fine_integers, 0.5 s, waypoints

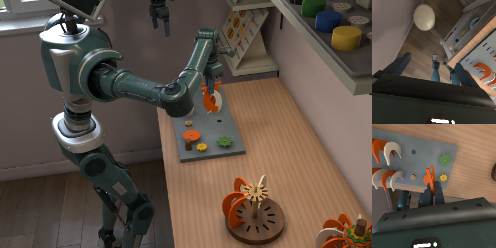R 388 -339 1105, 0 0 -100, -2 -100 0, 5. L 507 260 1105, 0 0 -100, 0 -100 0, 110. Base. Camera -308 -1430 1902, 38 71 -59, 85 -52 -7
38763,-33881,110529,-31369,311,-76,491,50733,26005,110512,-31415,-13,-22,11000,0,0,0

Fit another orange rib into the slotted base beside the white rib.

36185,-45735,107400,-28359,13398,28,0,50724,25996,110527,-31406,-13,-27,11000,-3,10,1
